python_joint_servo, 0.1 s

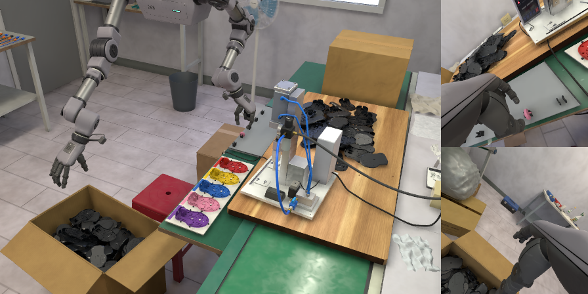R joints 42 -10 24 147 34 -150, 641 -77 51, -1 -11 -99, 100 -9 0, 96, tips 15 -12 123, 26 105 124, 5 106 125, -16 106 122, -40 102 103. L joints -61 -2 117 -32 -67 115, 8 347 81, 0 -15 -99, 19 -97 14, 18, tips 15 -23 124, 23 -70 126, 5 -44 74, -11 -40 66, -27 -37 59. Torso joints 580. Base. Camera 1496 938 963, -76 -36 -53, -44 90 2
right.servo_j([0.735, -0.169, 0.416, 2.566, 0.590, -2.622])
right.gripper.move(0.096)
right.move_thumb(0.015, -0.012, 0.123)
right.move_index(0.026, 0.105, 0.124)
right.move_middle(0.005, 0.106, 0.125)
right.move_ring(-0.016, 0.106, 0.122)
right.move_little(-0.040, 0.102, 0.103)
left.servo_j([-1.061, -0.026, 2.049, -0.551, -1.165, 2.000])
left.gripper.move(0.018)
left.move_thumb(0.015, -0.023, 0.124)
left.move_index(0.023, -0.070, 0.126)
left.move_middle(0.005, -0.044, 0.074)
left.move_ring(-0.011, -0.040, 0.066)
left.move_little(-0.027, -0.037, 0.059)
torso.move(0.580)
base.move(0.000, 0.000, 0.000)

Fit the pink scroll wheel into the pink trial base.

right.servo_j([0.734, -0.169, 0.417, 2.565, 0.590, -2.622])
left.servo_j([-1.055, -0.025, 2.038, -0.550, -1.161, 2.004])
left.move_index(0.022, -0.071, 0.126)
left.move_ring(-0.011, -0.040, 0.065)
